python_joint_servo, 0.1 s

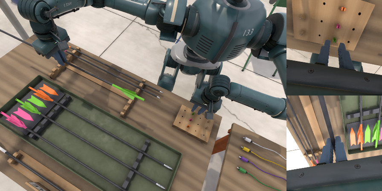R joints 79 101 -62 90 -88 107 97, 292 -606 1018, 0 1 -100, 96 -29 -1, 7. L joints 80 14 -89 115 -99 93 -97, 316 -13 876, 0 -1 -100, -30 -95 0, 20. Torso joints 348. Base. Camera 664 -260 1517, -50 -1 -87, -17 98 9
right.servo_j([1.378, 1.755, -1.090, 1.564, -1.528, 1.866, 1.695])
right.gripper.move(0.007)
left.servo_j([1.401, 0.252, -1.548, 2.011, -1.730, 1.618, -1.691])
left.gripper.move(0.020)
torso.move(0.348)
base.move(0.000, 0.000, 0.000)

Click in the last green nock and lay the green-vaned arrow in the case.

right.servo_j([1.378, 1.754, -1.090, 1.564, -1.529, 1.866, 1.693])
right.gripper.move(0.000)
left.servo_j([1.391, 0.249, -1.559, 2.005, -1.745, 1.609, -1.692])
